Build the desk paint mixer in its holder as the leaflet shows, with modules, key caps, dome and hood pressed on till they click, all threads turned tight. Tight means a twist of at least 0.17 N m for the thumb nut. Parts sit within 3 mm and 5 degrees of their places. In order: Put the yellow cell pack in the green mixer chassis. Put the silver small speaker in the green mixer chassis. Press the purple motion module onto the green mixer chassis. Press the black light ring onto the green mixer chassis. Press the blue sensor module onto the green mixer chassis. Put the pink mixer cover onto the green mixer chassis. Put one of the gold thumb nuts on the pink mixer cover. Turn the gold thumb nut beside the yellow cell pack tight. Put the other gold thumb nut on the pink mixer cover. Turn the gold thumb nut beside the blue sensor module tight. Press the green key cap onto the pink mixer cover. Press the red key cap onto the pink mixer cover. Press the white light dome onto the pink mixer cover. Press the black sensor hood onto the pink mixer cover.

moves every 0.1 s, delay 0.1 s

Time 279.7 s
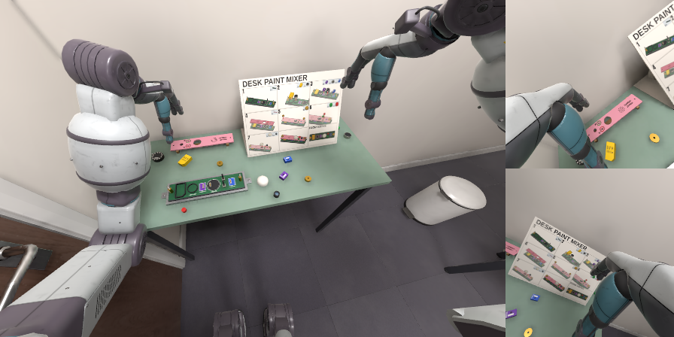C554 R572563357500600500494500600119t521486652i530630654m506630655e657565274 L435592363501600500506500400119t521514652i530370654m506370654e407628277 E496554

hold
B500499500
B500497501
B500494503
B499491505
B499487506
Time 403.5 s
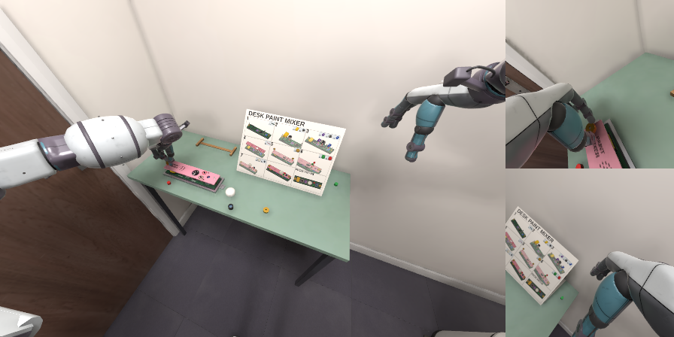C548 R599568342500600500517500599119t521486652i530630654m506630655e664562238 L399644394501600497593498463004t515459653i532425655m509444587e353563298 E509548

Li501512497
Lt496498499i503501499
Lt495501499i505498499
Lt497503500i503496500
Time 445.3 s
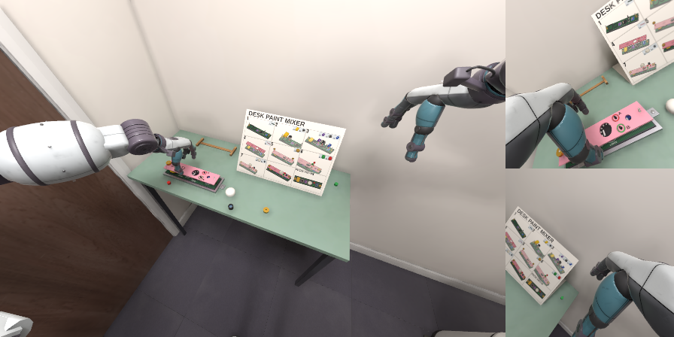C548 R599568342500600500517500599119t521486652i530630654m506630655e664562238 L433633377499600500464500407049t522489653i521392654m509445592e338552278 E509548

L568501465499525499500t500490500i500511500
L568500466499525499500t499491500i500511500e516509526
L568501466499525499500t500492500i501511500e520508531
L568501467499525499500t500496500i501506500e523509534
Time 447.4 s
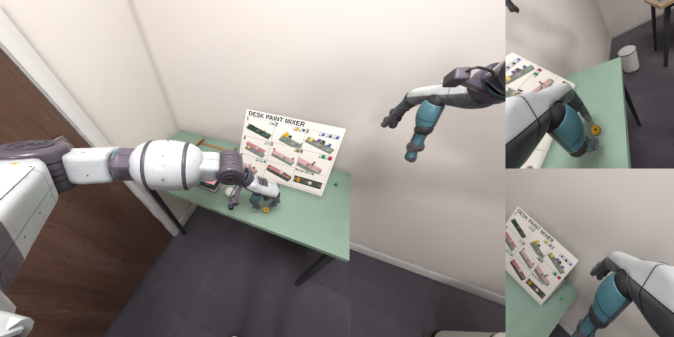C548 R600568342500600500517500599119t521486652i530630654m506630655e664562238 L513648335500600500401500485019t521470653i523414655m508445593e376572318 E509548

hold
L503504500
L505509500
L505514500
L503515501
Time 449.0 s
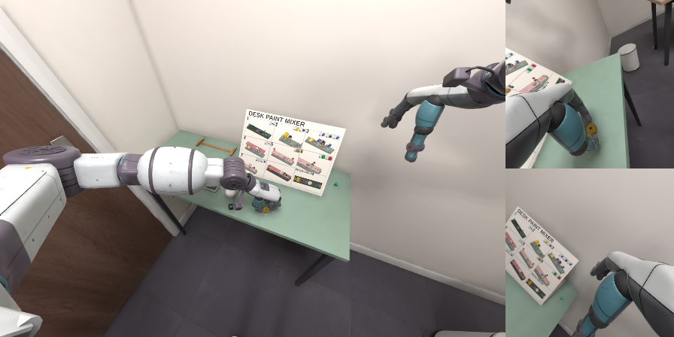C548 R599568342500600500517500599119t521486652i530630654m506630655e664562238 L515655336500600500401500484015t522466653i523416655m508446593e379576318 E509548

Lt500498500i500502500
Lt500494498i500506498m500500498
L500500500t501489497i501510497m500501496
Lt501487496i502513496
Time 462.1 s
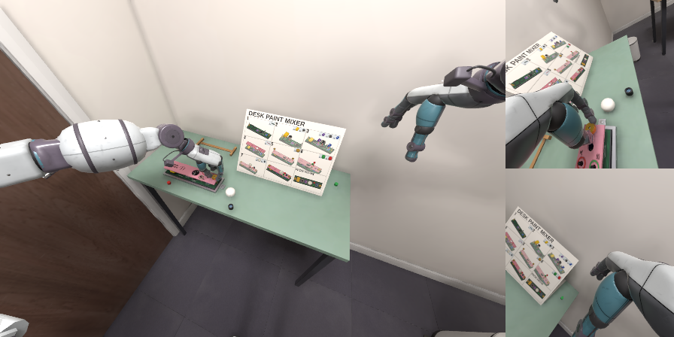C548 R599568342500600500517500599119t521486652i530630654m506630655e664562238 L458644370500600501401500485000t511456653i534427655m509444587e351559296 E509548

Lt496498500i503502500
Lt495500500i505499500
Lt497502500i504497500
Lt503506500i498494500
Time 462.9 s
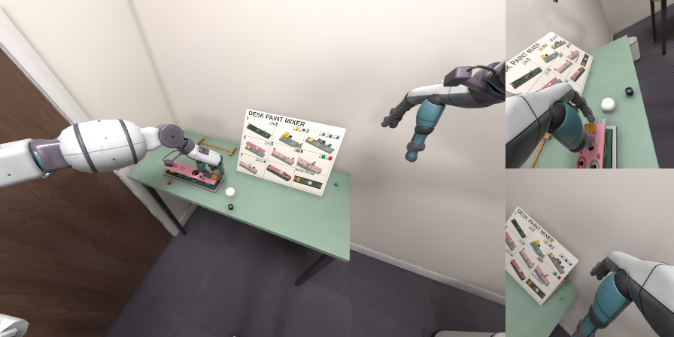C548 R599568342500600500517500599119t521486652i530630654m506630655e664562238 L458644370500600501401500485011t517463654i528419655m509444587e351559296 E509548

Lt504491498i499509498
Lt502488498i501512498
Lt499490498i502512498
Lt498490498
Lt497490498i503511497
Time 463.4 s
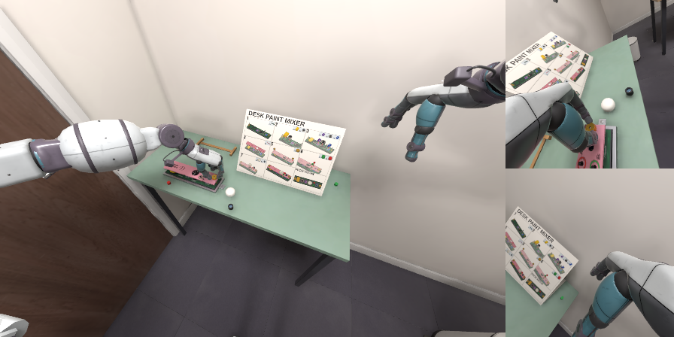C548 R599568342500600500517500599119t521486652i530630654m506630655e664562238 L458644370500600501401500485006t523460653i524422654m509444587e351559296 E509548

Lt496489498i504512497
Lt495488498i506512497
Lt495487498i506513497
Lt496486498i505514497
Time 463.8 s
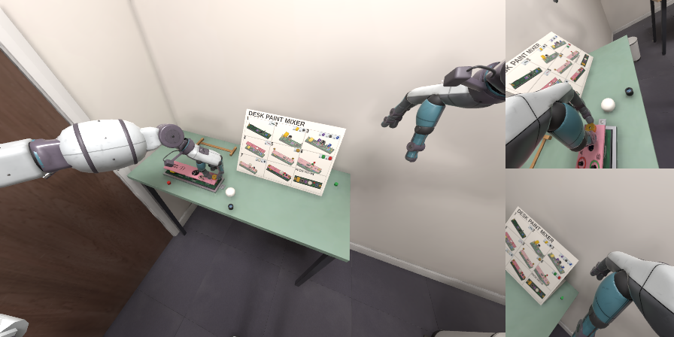C548 R599568342500600500517500599119t521486652i530630654m506630655e664562238 L458643370500600501401500485006t518460654i528423655m509444587e351559296 E509548

Lt498485498i503514497
Lt500485498i501513497
Lt496496499i503502499
Lt495499499i504499499
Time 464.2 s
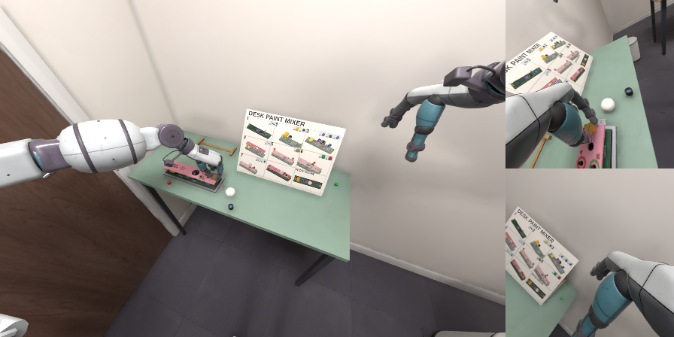C548 R599568342500600500517500599119t521486652i530630654m506630655e664562238 L458643370500600501401500485000t510455654i536429655m509444587e351559296 E509548

Lt496501500i504497500
Lt500504500i500495500
Lt508508500i493492500
Lt515509500i486491500
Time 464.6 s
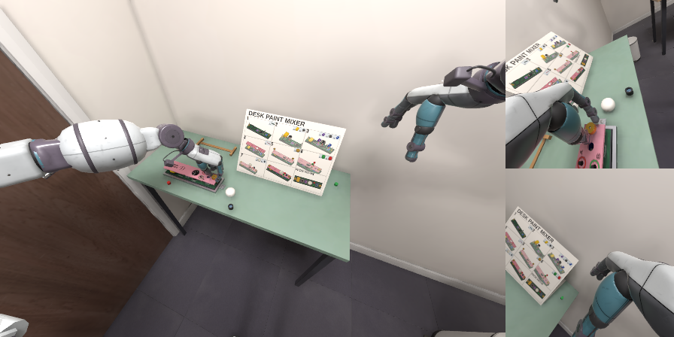C548 R599568342500600500517500599119t521486652i530630654m506630655e664562238 L458644370500600501401500485000t505456654i540427654m509444587e351559296 E509548

Lt516507500i485494500
Lt511501500i490500500
Lt505494499i496507499
Lt502489498i501512498
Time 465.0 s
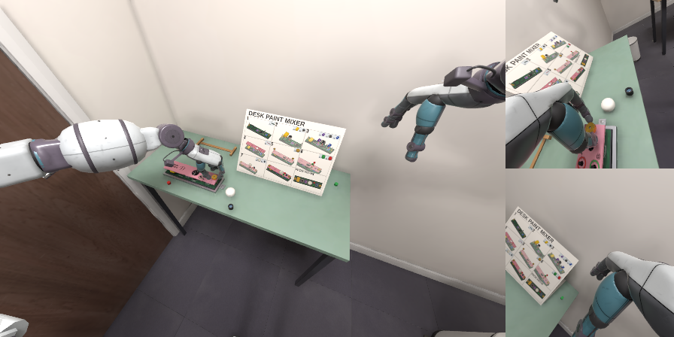C548 R599568342500600500517500599119t521486652i530630654m506630655e664562238 L458644370500600501401500485012t522464654i524419654m509444587e351559296 E509548

Lt499489497i502513497
Lt498490497
Lt497490498i503512497
Lt496489498i504512497
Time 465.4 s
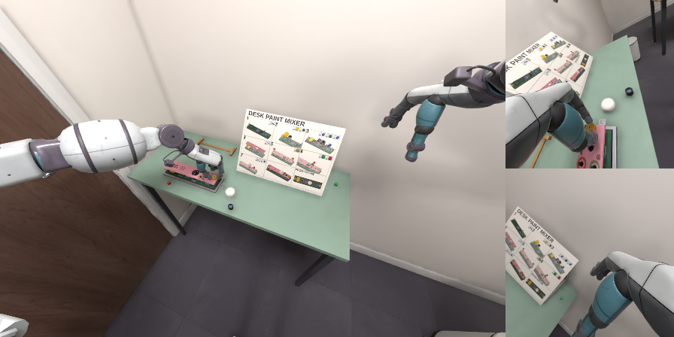C548 R599568342500600500517500599119t521486652i530630654m506630655e664562238 L458644370500600501401500485007t523460653i524422654m509444587e351559296 E509548

Lt495488498i505513497
Lt495487498i505513497
Lt496486498i505514497
Lt498486498i504514497
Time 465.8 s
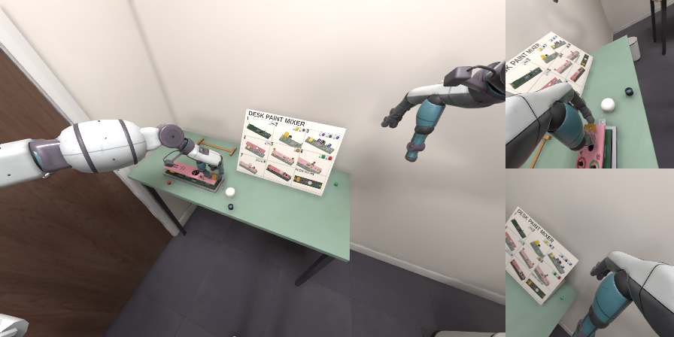C548 R599568342500600500517500599119t521486652i530630654m506630655e664562238 L458644370500600501401500485004t516459654i529424655m509444587e351559296 E509548

Lt500486498i502514497
Lt496496499i503504499
Lt496498499i504501499
Lt495500499i504498499
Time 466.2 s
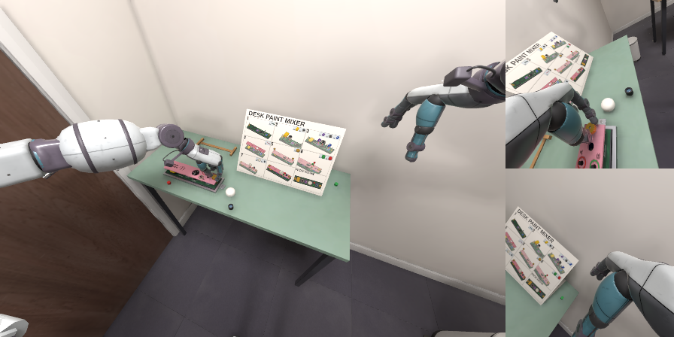C548 R599568342500600500517500599119t521486652i530630654m506630655e664562238 L458643370500600501401500485000t509455654i537429655m509444587e351559296 E509548

Lt498502500i502497500
Lt504507500i496493500
Lt512510500i488491500
Lt517509500i485492500
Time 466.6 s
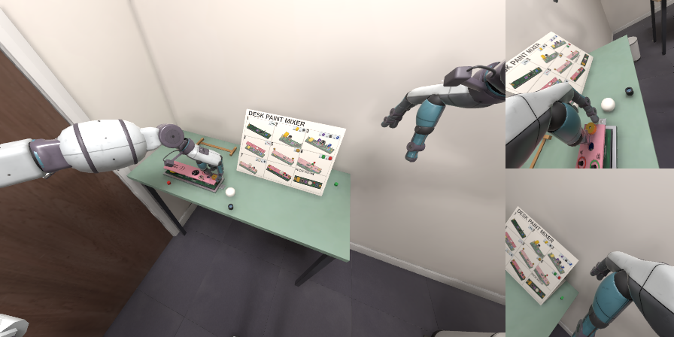C548 R599568342500600500517500599119t521486652i530630654m506630655e664562238 L458644370500600501401500485001t506457653i539426654m509444587e351559296 E509548

Lt514504500i488497500
Lt508497499i494504499
Lt503490498i499510498
Lt501487498i501513498
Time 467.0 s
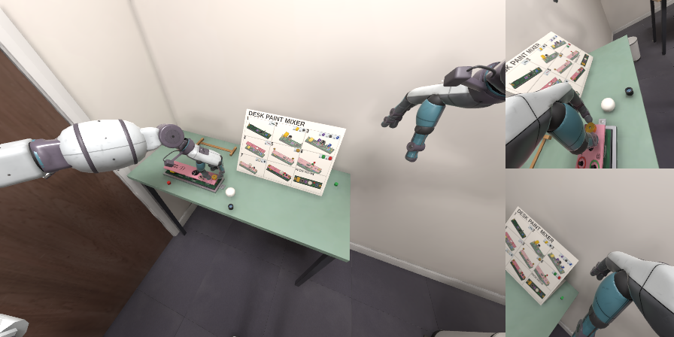C548 R599568342500600500517500599119t521486652i530630654m506630655e664562238 L458644370500600501401500485011t523464653i524420654m509444587e351559296 E509548

Lt498490498i502512498
hold
Lt497490498i504511497
Lt496489498i505512497
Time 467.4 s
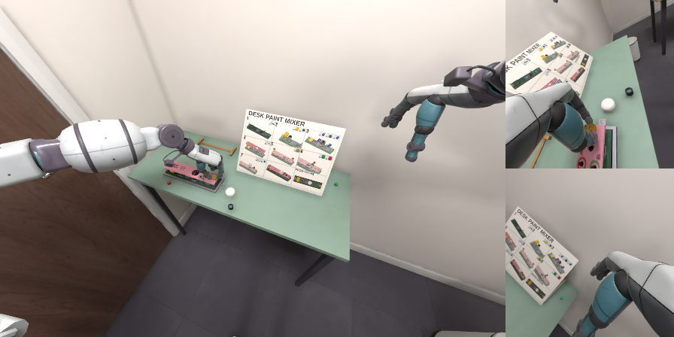C548 R599568342500600500517500599119t521486652i530630654m506630655e664562238 L458644370500600501401500485006t522460653i524422655m509444587e351559296 E509548

Lt495488498i506513497
Lt495486498i505513497
Lt496485498i504514497
Lt498485498i503514497
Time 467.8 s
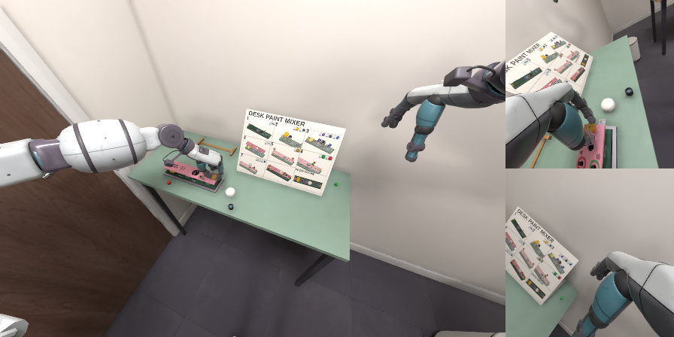C548 R599568342500600500517500599119t521486652i530630654m506630655e664562238 L458643370500600501401500485003t514459654i532425655m509444587e351559296 E509548

Lt500486498
Lt496497499i503502499
Lt495500499i504498499
Lt496501499i504497499
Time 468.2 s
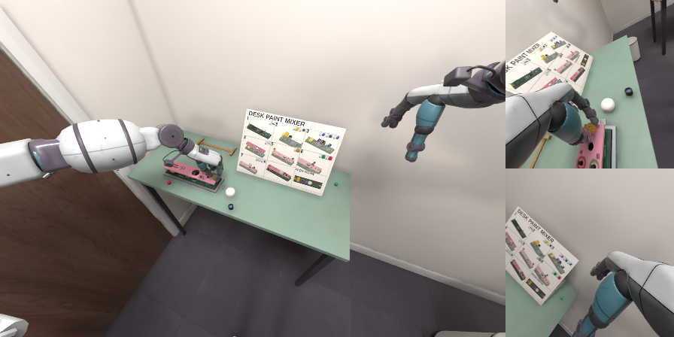C548 R599568342500600500517500599119t521486652i530630654m506630655e664562238 L458643370500600501401500485000t508455654i538430654m509444587e351559296 E509548

Lt501505500i499494500
Lt509508500i491491500
Lt515509500i485492500
Lt515507500i486494500
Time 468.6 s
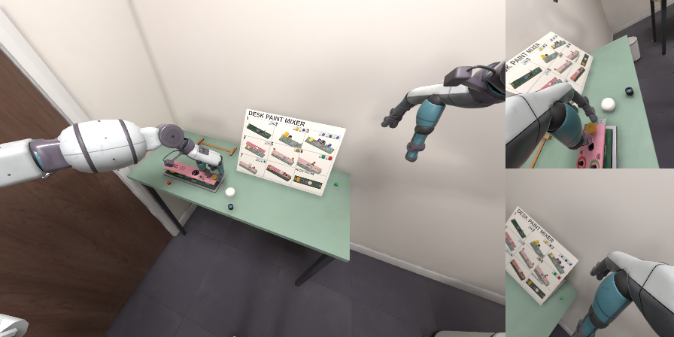C548 R599568342500600500517500599119t521486652i530630654m506630655e664562238 L458644370500600501401500485006t511460653i535422654m509444587e351559296 E509548

Lt510500500i492501500
Lt505493499i498508499
Lt502487498i501513498
Lt499489498i502513498
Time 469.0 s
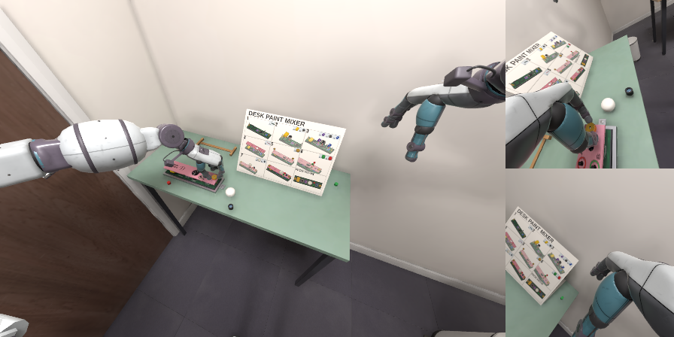C548 R599568342500600500517500599119t521486652i530630654m506630655e664562238 L458644370500600501401500485008t523461653i524421654m509444587e351559296 E509548

Lt498490498
Lt497490498i503512497
Lt496489497i504512496
Lt496488497i505513496
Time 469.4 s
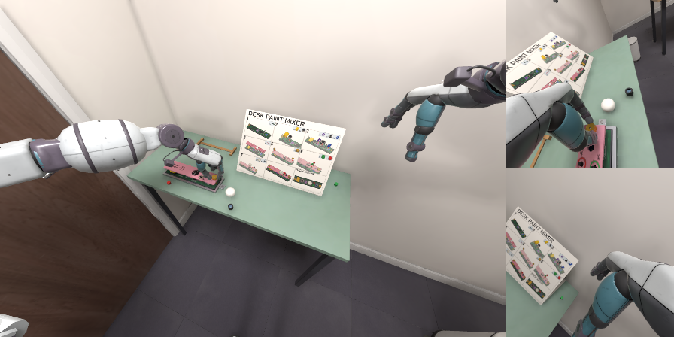C548 R599568342500600500517500599119t521486652i530630654m506630655e664562238 L458643370500600501401500485006t521460654i525422655m509444587e351559296 E509548

Lt496487497i505513496
Lt497486498i505513497
Lt498486499i503514497
Lt499486499i501513497
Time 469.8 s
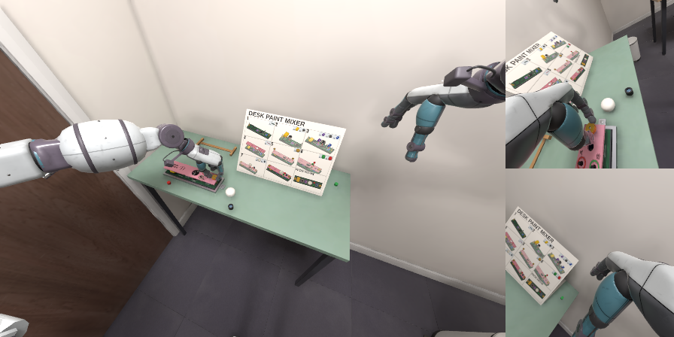C548 R599568342500600500517500599119t521486652i530630654m506630655e664562238 L458644370500600501401500485001t512457653i534426654m509444587e351559296 E509548

Lt496496500i502503500
Lt496499499i504500499
Lt496501499i505499499
Lt499503500i501496500
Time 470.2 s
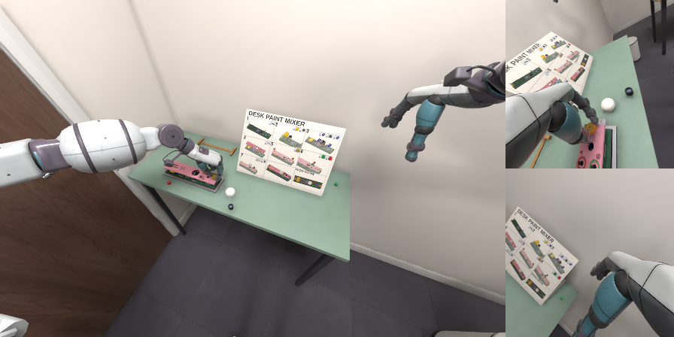C548 R599568342500600500517500599119t521486652i530630654m506630655e664562238 L458644370500600501401500485000t506455653i539429654m509444587e351559296 E509548

Lt506507500i495493500
Lt513509500i487491500
Lt517508500i485493500
Lt512503500i489498500
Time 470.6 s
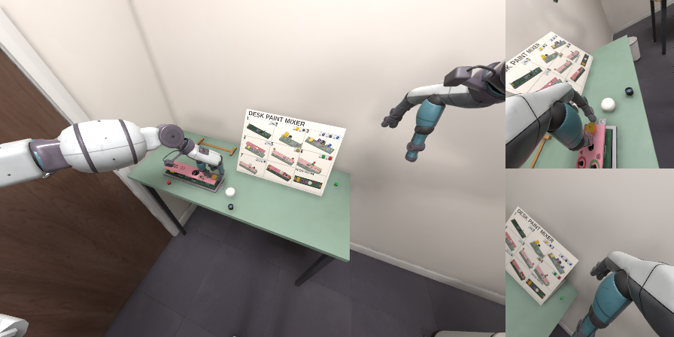C548 R599568342500600500517500599119t521486652i530630654m506630655e664562238 L458644370500600501401500485009t514462653i531421654m509444587e351559296 E509548

Lt506496499i495505499
Lt502489498i500511498
Lt501488498i501512498
Lt499490498i502512498
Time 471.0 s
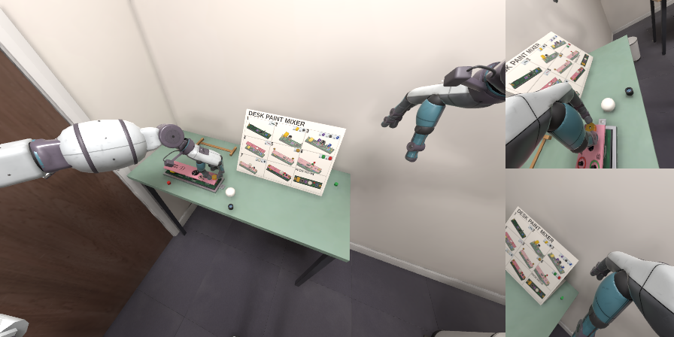C548 R599568342500600500517500599119t521486652i530630654m506630655e664562238 L458644370500600501401500485007t523460653i524422654m509444587e351559296 E509548

Lt498490498
Lt497490498i504511497
Lt495489498i505512497
Lt495487497i506513496
Lt495486497i505513496
